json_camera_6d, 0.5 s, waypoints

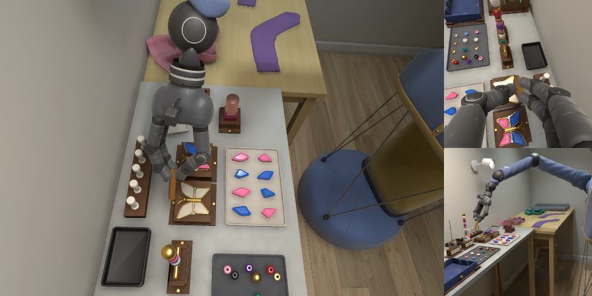R -94 42 527, -19 87 46, -97 -25 8, 1, tips 0 -14 177, 15 10 179, -15 10 179. Camera 637, 6 -49 -87
{"arm": {"position": [-0.094, 0.042, 0.527], "rotation": [-0.181, 0.430, -0.885, -0.965, -0.249, 0.077], "gripper": 0.001, "thumb": [0.000, -0.014, 0.177], "index": [0.015, 0.010, 0.179], "middle": [-0.015, 0.010, 0.179]}}

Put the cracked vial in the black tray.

{"arm": {"position": [-0.184, 0.152, 0.501], "rotation": [-0.088, 0.162, -0.983, -0.975, -0.218, 0.051], "gripper": 0.000, "thumb": [0.000, -0.010, 0.176], "index": [0.015, 0.006, 0.177], "middle": [-0.015, 0.006, 0.177]}}
